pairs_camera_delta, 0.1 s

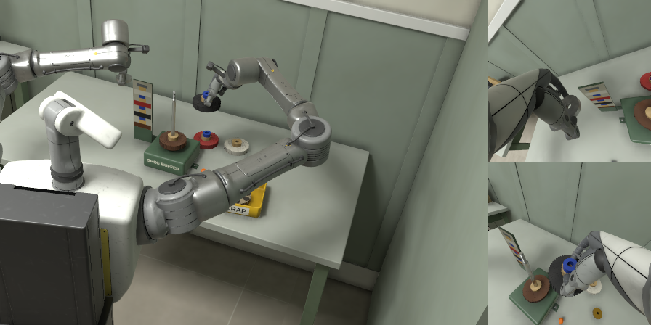R -123 -206 1792, -55 64 53, 7 -60 80, 15, tips 16 29 122, 18 73 123, 7 48 68, -11 47 60. L -386 -266 1773, -11 79 60, 14 61 -78, 26, tips 15 -20 122, 17 -77 124, 7 -49 68, -11 -47 60. Base. Camera 1929, 10 -79 -60

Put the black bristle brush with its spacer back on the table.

R: position x=+10 y=+43 z=+33 rotation rx=-0.7 ry=+4.7 rz=+3.7 grip=-15 thumb thumb_x=+1 thumb_y=+13 thumb_z=-3 index index_x=+2 index_y=-13 index_z=-5 middle middle_x=+0 middle_y=+0 middle_z=+1 ring ring_x=+0 ring_y=+0 ring_z=+0 | L: position x=+0 y=+0 z=+0 grip=-15 thumb thumb_x=+3 thumb_y=-11 thumb_z=-2 index index_x=+2 index_y=+12 index_z=-4 middle middle_x=+0 middle_y=+0 middle_z=+0 ring ring_x=+0 ring_y=+0 ring_z=+0
